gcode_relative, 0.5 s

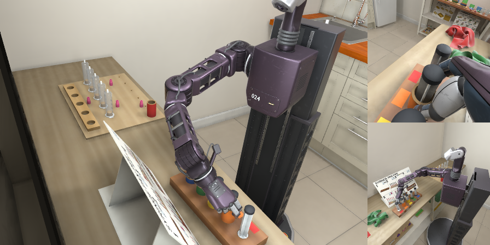R 477 135 90, -41 8 -91, 20 98 0, 36, tips 12 14 105, 19 63 106, 5 63 105, -9 36 47, -18 35 43. Base. Camera 1022 405 765, -63 -54 -56, -68 73 6

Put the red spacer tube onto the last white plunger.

G91 G1 X-0.7 Y-0.2 Z42.1 A0.0 B0.0 C0.0 S48.7
M100 (thumb) 0.2 -6.9 0.2
M100 (index) 0.1 6.3 0.2
M100 (middle) 0.1 6.2 0.2
M100 (ring) 0.2 -1.5 4.9
M100 (little) -0.3 -1.8 4.2
